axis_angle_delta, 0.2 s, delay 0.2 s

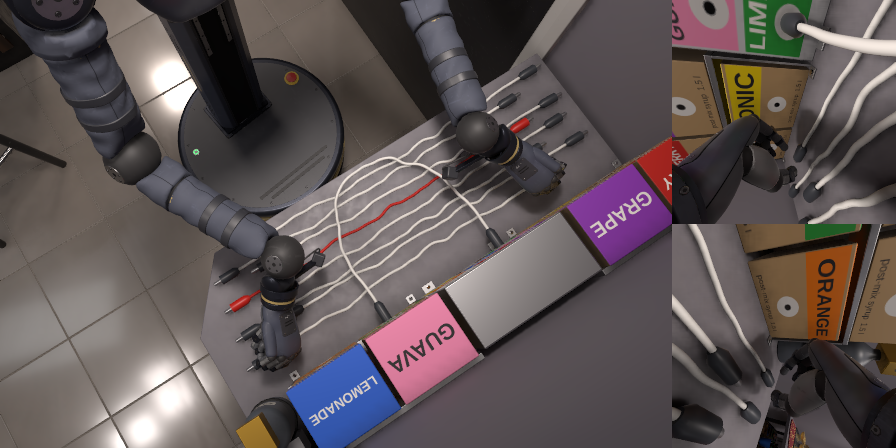R 577 -351 41, -6 -70 -71, 99 -13 5, 15, tips 15 26 124, 15 68 126, 6 43 74, -10 40 66, -22 40 59. L 659 296 41, 13 69 -71, -99 13 -5, 15, tips 15 -26 124, 15 -67 126, 6 -44 74, -10 -40 66, -21 -39 59. Camera 638 -229 1117, -15 13 -98, 64 76 0

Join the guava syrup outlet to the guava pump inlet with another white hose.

right position: 0.8 0.0 -2.7; rotation: 0.05 -0.81 0.59 0.9; gripper: 1.5; thumb: 0.0 0.0 0.0; index: 0.0 0.0 0.0; middle: 0.0 0.0 0.1; ring: 0.0 0.0 0.0; little: 0.0 0.0 -0.1
left position: 0.7 -0.3 -2.6; rotation: 0.02 0.02 -1.00 0.4; gripper: 1.5; thumb: 0.0 0.0 0.0; index: 0.0 0.0 0.0; middle: 0.0 0.0 0.0; ring: 0.0 0.0 0.0; little: 0.0 0.0 -0.1
